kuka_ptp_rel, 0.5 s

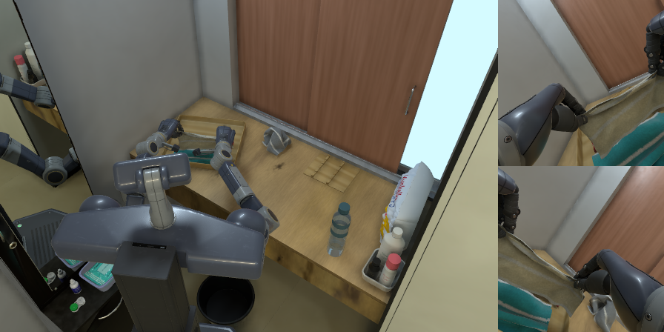R joints 3 51 -46 61 -20 -38 59, 753 -8 954, 64 10 -76, 77 3 64, 0, tips 15 41 126, 22 52 126, 4 53 126, -12 45 120, -27 49 110. L joints 9 44 -9 62 37 -33 -25, 767 178 957, 61 -21 -76, -76 13 -64, 0, tips 13 -40 125, 16 -54 126, 4 -53 126, -13 -48 122, -27 -49 110. Torso joints 553. Base. Camera -636 -325 2235, 69 10 -72, 13 -99 -1

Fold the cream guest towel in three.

R: PTP_REL {A1 -0.24, A2 0.13, A3 0.01, A4 -0.27, A5 -0.12, A6 -0.03, A7 0.13}
L: PTP_REL {A1 0.16, A2 0.05, A3 -0.02, A4 -0.20, A5 0.40, A6 0.04, A7 -0.32}
SET_base({forward 0.9, left 3.1, turn_left 2.14})
